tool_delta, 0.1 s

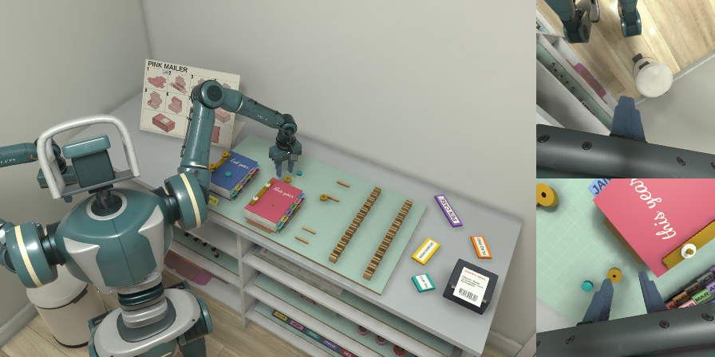R 67 1149 1244, -1 100 -1, -87 -1 -50, 38. L -642 1078 1034, 0 100 0, -99 0 -14, 0. Base. Camera 1233, 0 69 72, 100 -1 0

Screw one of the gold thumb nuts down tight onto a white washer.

R492479520501500499500 L500500500
